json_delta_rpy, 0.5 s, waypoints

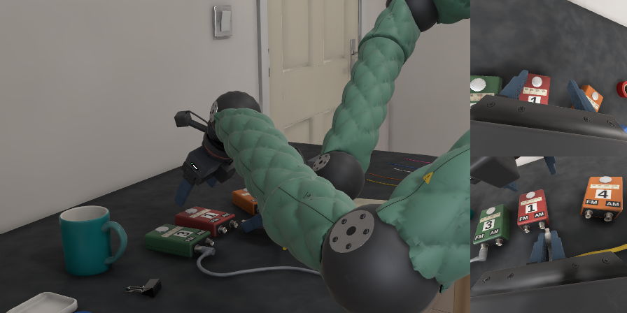R 808 -12 19, 83 -16 -54, -19 -98 0, 11. L 930 -22 72, 57 -29 -76, -25 -95 18, 80. Camera 355 979 416, 43 -87 -24, -90 -43 -4

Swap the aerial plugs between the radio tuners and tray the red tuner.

{"right": {"position": {"x": -1.6, "y": -38.1, "z": 0.0}, "rotation": {"roll": 0.2, "pitch": 0.5, "yaw": 0.4}, "grip": 0.00}, "left": {"position": {"x": -28.7, "y": -102.0, "z": 0.0}, "rotation": {"roll": 9.5, "pitch": 8.9, "yaw": -16.7}}}
